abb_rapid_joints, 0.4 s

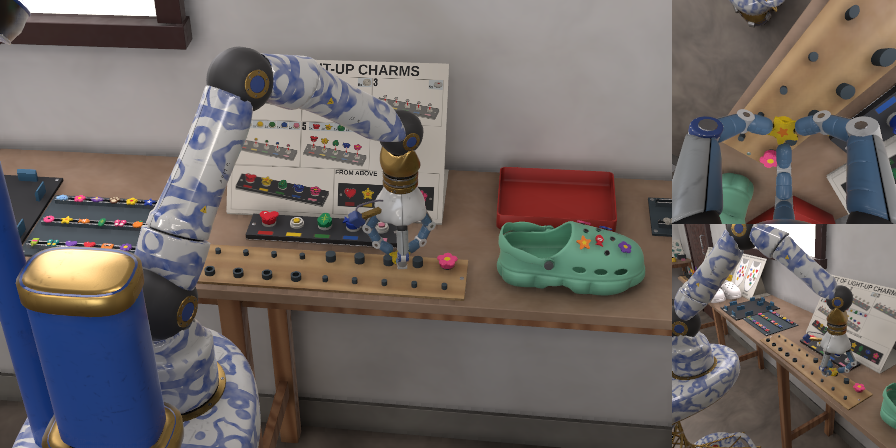R joints 22 36 -24 97 18 51 -64, 433 -306 48, -1 1 -100, 98 19 0, 29, tips 0 -23 133, 19 11 132, -19 11 132. Torso joints 450. Base. Camera -1129 -495 1236, 80 15 -58, 16 -99 -4
MoveAbsJ [21.9,36.0,-23.9,97.2,18.1,51.4,-64.5], vmax, fine, tool0;
g_MoveTo 28.6;
Set_thumb [0.0,-22.6,132.6];
Set_index [18.9,11.2,132.1];
Set_middle [-19.4,11.2,131.8];
Set_torso [450.4];
Set_base [0.0,0.0,0.0];

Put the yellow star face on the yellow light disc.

MoveAbsJ [10.9,34.0,-24.2,97.5,17.3,53.0,-49.1], vmax, fine, tool0;
g_MoveTo 13.6;
Set_thumb [0.0,-18.8,130.7];
Set_index [15.0,8.2,129.7];
Set_middle [-16.0,9.0,130.0];
